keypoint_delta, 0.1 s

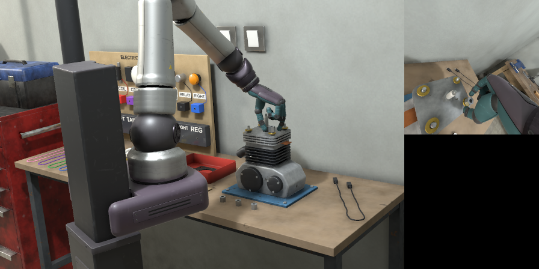R 173 430 1620, -1 100 -1, 100 1 -9, 16, tips 15 25 124, 16 68 126, 6 45 72, -10 40 65, -22 39 58. Base. Camera 1451, -2 26 97, 100 7 0

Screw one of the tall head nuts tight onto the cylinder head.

R499500499507499486494499517t500500500i500500500m500499501r500500501l500500501 B500500500
